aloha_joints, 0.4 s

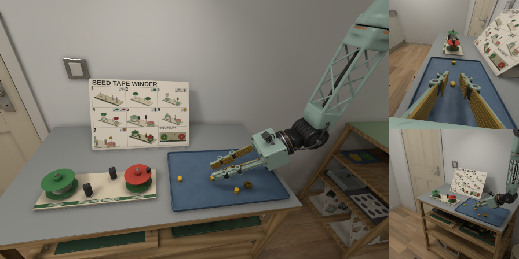R joints 50 48 130 134 56 2, 684 -468 61, 84 -8 -54, -9 -100 0, 38. Torso joints 143. Base. Camera 908 -19 560, -20 -80 -56, -98 17 10
[0.873, 0.840, 2.263, 2.340, 0.976, 0.035, 0.22, 0.143, 0.000, 0.000, 0.000]

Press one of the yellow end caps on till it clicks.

[0.868, 0.885, 2.251, 2.364, 1.000, 0.004, 0.22, 0.143, 0.000, 0.000, 0.000]
